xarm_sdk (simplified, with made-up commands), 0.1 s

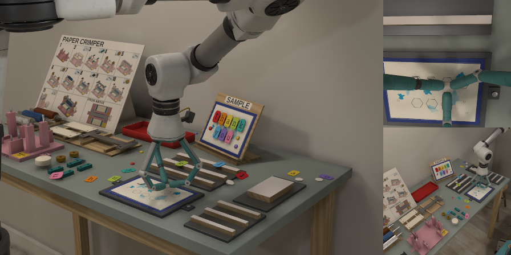R 447 -31 2, 3 5 -100, -45 -89 -6, 11, tips 0 -11 166, 10 6 167, -10 6 167. Base. Camera -344 -830 510, 71 64 -29, 67 -74 0
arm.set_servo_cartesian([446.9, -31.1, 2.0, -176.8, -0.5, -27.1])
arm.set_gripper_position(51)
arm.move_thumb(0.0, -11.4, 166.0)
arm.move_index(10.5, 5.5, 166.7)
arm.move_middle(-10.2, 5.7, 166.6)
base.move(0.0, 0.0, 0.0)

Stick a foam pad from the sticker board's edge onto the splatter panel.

arm.set_servo_cartesian([445.7, -31.7, 2.1, -177.2, -0.2, -27.0])
arm.set_gripper_position(0)
arm.move_thumb(0.0, -5.4, 162.9)
arm.move_index(2.6, 0.9, 162.5)
arm.move_middle(-2.5, 0.9, 162.4)
